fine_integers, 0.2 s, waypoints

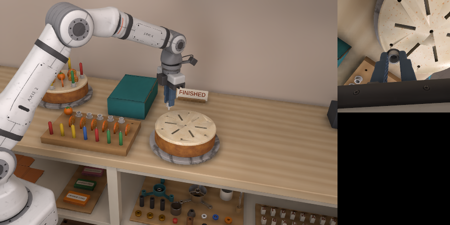R 611 -272 145, -1 1 -100, -55 -84 -1, 18. Base. Camera -398 -674 752, 80 32 -52, 39 -92 4
61108,-27243,14541,-30027,8946,121,1770,0,0,0

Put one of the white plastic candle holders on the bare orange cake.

62283,-32797,15488,-30066,8966,86,0,2,0,1
